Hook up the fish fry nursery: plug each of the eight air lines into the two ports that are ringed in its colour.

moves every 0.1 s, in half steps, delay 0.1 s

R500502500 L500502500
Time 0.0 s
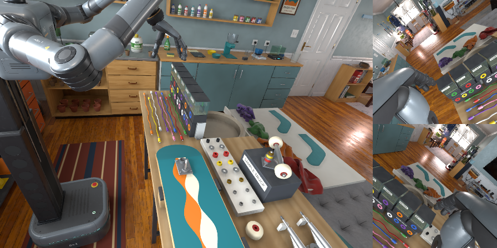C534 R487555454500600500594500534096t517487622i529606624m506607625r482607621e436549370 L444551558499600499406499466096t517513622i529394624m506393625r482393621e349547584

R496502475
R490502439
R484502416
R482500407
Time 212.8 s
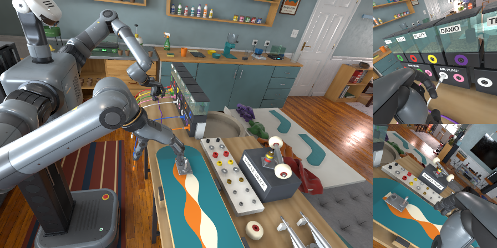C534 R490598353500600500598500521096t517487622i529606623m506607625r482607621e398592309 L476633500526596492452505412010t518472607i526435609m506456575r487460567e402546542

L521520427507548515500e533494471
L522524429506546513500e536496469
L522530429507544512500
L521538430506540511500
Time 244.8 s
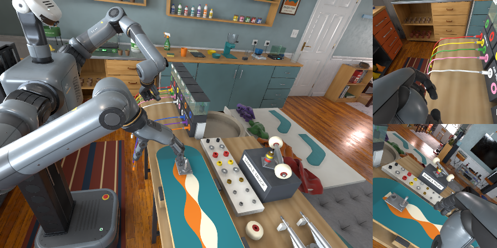C534 R490599353500600500598500521096t517487622i529606623m506607625r482607621e398592309 L473622477548587509569469434008t517471608i525437609m506456575r487460567e421540517

L448516541446492509500
L448518541446490509500
L448518541446490509500
L450518543446492509500
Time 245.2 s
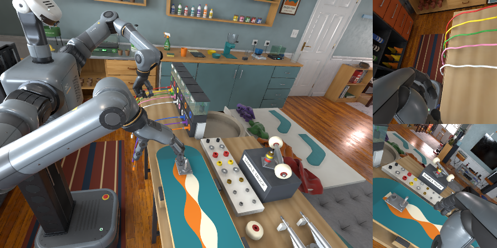C534 R490599353500600500598500521096t517487622i529606623m506607625r482607621e398592309 L460625486542587473576450459008t517471608i525437609m506456575r487460567e404547542

L450518543446492509500
L448520541446492509500
L447522539446492509500
L447522539446492509500
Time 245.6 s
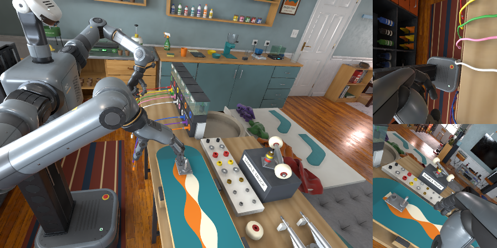C534 R490598353500600500598500521096t517487622i529606623m506607625r482607621e398592309 L449628494539572443582444486008t517471608i525437609m506456575r487460567e380559557

L447522539448492508500
L447522537448492508500
L449524535448492508500
L451528534448490508500
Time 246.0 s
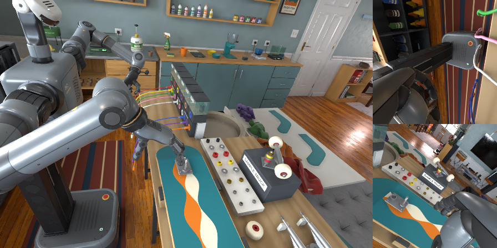C534 R490598353500600500598500521096t517487622i529606623m506607625r482607621e398592309 L439631501540550423585448510008t517471608i525437609m506456575r487460567e361566559

L454534529451486509500
L459546522456480512500
L467558516462474513500
L473570508466468515500
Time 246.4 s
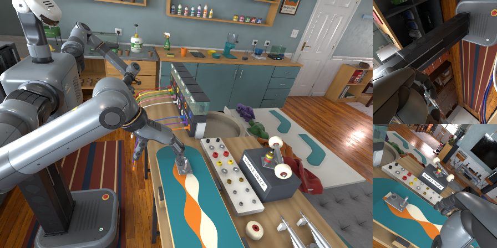C534 R490598353500600500598500521096t517487622i529606623m506607625r482607621e398592309 L428638507549520415585466541008t517471608i525437609m506456575r487460567e354569559

L480578503471462518500
L482584499472458520500
L485586497475456520500e520530512
L486588496475456520500e517542512
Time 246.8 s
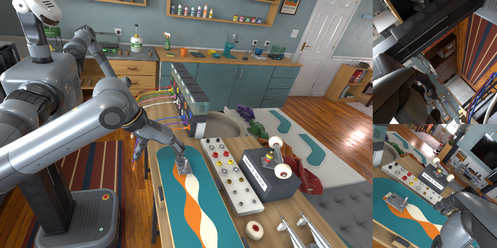C534 R490598353500600500598500521096t517487622i529606623m506607625r482607621e398592309 L425655509570510429572489569007t517471608i525437609m506456575r487460567e359572560

L483594495473452524500e517554512
L483590495475454523500e520556509
L485586497476456521500e521558507
Re504496499 L488586497476456521500e514570502
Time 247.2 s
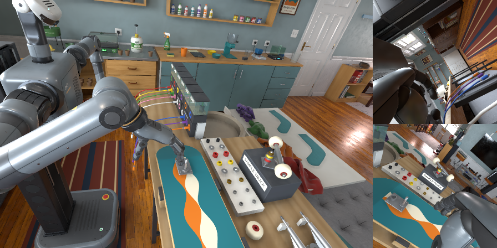C534 R490598353500600500598500521096t517487622i529606623m506607625r482607621e398591309 L422673509588512454545514588007t517471608i525437609m506456575r487460567e364584563

L489584496475456520500
L489574496478460517500
L492564496482466516500
L495546497487476513500
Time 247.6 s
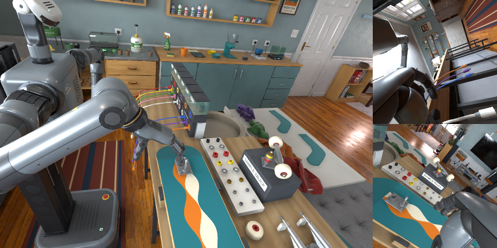C534 R490598353500600500598500521096t517487622i529606623m506607625r482607621e398592309 L420691509596520480512535593007t517471608i525437609m506456575r487460567e368601563

L496528498491486507500
L497514500
L500504500500498500500
hold
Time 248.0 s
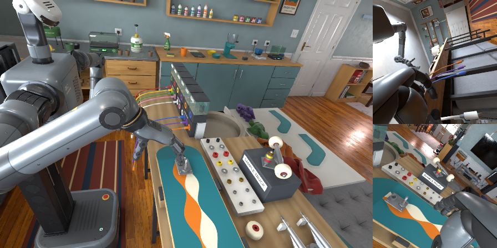C534 R490599353500600500598500521096t517487622i529606623m506607625r482607621e398592309 L419696509597523488502540592007t517471608i525437609m506456575r487460567e368608561

L500502500
L503504500t500503500i500496501
L520516499501500502500
L537528501t500503500i500497500
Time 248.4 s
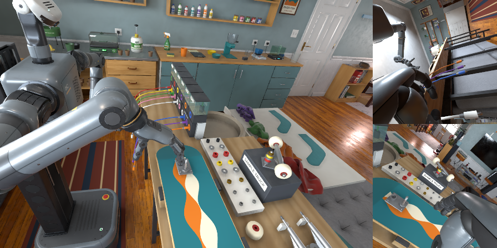C534 R490598353500600500598500521096t517487622i529606623m506607625r482607621e398592309 L420696509597523488502540592010t517472608i526435609m506456575r487460567e368608561

L541532500
L538530500
L534524498500500503500e521512494
L530522499e521508494
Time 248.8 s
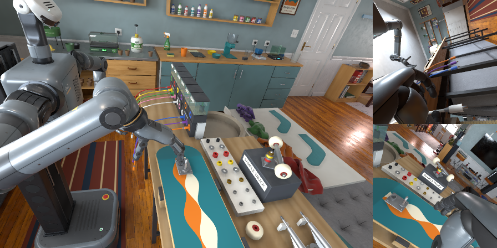C534 R490599353500600500598500521096t517487622i529606623m506607625r482607621e398592309 L428702509596523488502540592012t517474608i526434609m506456575r487460567e372613560

L527518499
L523514497
L514508499
L507506499
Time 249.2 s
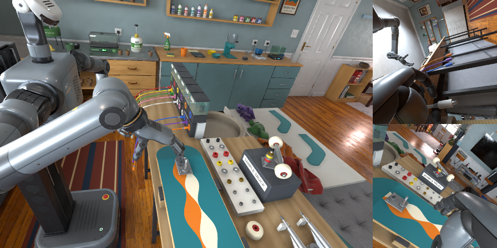C534 R490599353500600500598500521096t517487622i529606623m506607625r482607621e398591309 L434706508596524488502540592013t517474608i526434609m506456575r487460567e376616558

hold
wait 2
L503504500t500495500i500505500
hold
Li500505500
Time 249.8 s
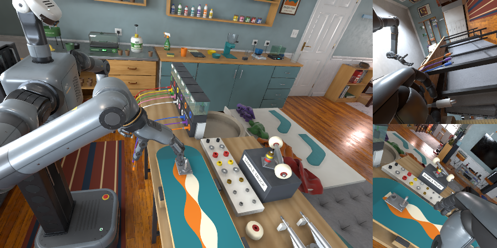C534 R490599353500600500598500521096t517487622i529606623m506607625r482607621e398591309 L435706508596525488501540592011t517473608i526434609m506456575r487460567e376617558

Li500505500
Lt500499500i500505500
Lt500499500i500505500
Lt500497500i500505500
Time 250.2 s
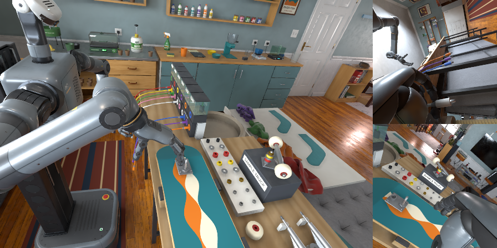C534 R490599353500600500598500521096t517487622i529606623m506607625r482607621e398591309 L435706508596525488501540592003t517469608i525441609m506456575r487460567e376617558

Lt500496500i500505500
Lt500500499i500501500
Lt500498498i500502498m500500499r500500499
Lt501496498i500504497m500500497r500500497
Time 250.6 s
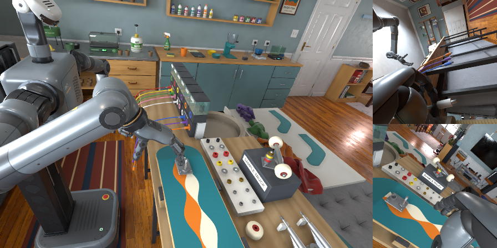C534 R490599353500600500598500521096t517487622i529606623m506607625r482607621e398591309 L435706508596525488501540592000t517467608i525446609m506456575r487460567e376617558

hold
Lt501495499i500505498m500500497r500500497
Lt501495498m500500497r500500497
Lm500500497r500500497
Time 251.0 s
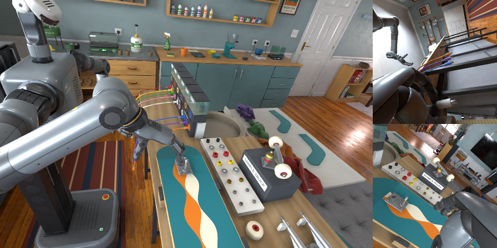C534 R490599353500600500598500521096t517487622i529606623m506607625r482607621e398591309 L435706508596525488501540592000t517466607i525447608m506456572r487460564e376617558

Lm500500497r500500497
Li500505498m500500497r500500497
Lm500500497
L499498498m500500497r500499498
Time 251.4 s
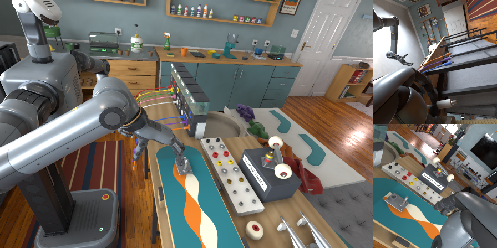C534 R490599353500600500598500521096t517487622i529606623m506607625r482607621e398591309 L435706508596525488501540592000t517465607i524447609m506456568r487460560e376617558

L489472496
L478444495502502499500t501495498m500499498r500499498
L472426494505508496500
L473420496509516493500t501493498i499506497r500499499
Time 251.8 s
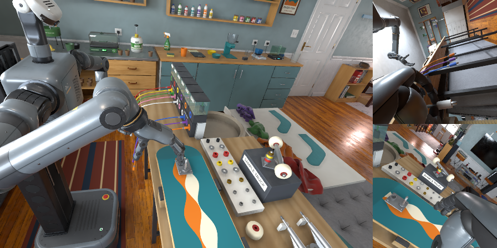C534 R490599353500600500598500521096t517487622i529606623m506607625r482607621e398591309 L433702508596525488501539592000t517465607i524447609m506456565r487459558e374611560

L479422499513524487500t501492497i499507496m500500499r500498499e478416515
L487428503516530485500t501491496i499508495
L495432507519538482500t502490496i499510494
L496434508522542480500t503489495i499511493
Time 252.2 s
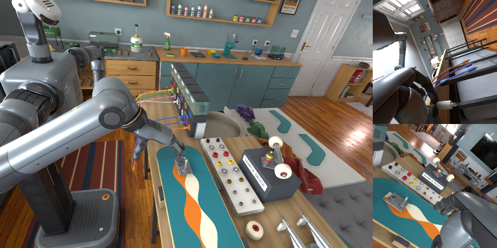C534 R490598353500600500598500521096t517487622i529606623m506607625r482607621e398591309 L428684507595520477516531594000t516464607i524448609m506455564r486457556e368594563

L499436508524544479500t503488495
L500438510524544479500
L503436510525546477500i499511493
L503436510527546479500
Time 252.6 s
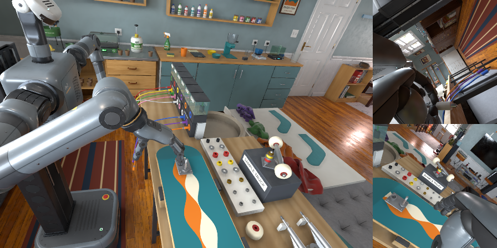C534 R490598353500600500598500521096t517487622i529606623m506607625r482607621e398591309 L427669507586512451548511587000t516464607i524448609m506455563r486457556e363581563

L505436509525544480500
L503436508524544479500
L505438506525544480500
L509440505529540482500
